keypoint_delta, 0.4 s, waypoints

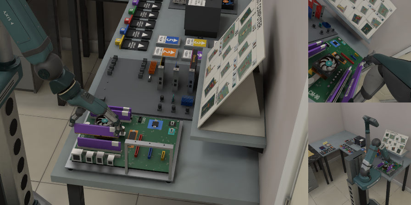R -150 919 1087, 0 100 0, 98 0 -20, 96, tips 15 -24 116, 23 121 115, 4 111 120. Base. Camera 1040, 1 60 80, 100 -2 0

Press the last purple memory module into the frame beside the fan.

R500544498500500499500500499t499503501i499479508m500500500
